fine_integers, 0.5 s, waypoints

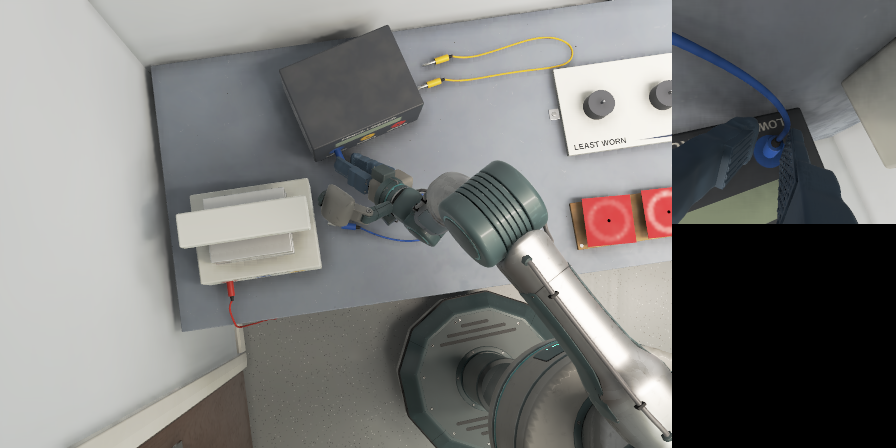R 602 331 949, 65 52 -55, -21 82 53, 23. Base. Camera 336 393 2311, 11 -2 -99, -21 -98 -1
60247,33114,94888,157,22639,7695,2256,0,0,0

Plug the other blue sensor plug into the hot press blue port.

56424,30702,98691,-2237,22657,8020,2256,20,4,0
